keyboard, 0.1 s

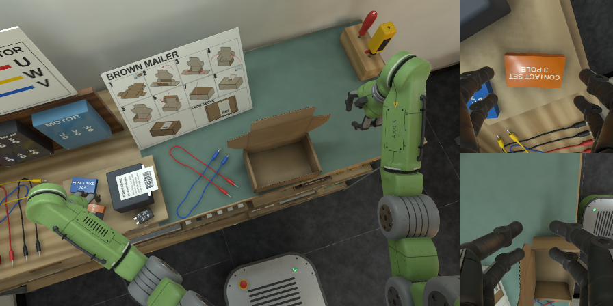R 364 872 399, -2 100 8, 26 9 -96, 30, tips 18 -23 147, 18 23 147, -18 23 146, -18 -23 146. L -430 1010 126, -6 100 1, -17 0 -99, 98, tips 18 57 147, 18 -57 147, -18 -57 147, -18 57 147. Base. Camera 1092, 0 95 31, 100 0 0

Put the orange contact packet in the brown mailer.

-
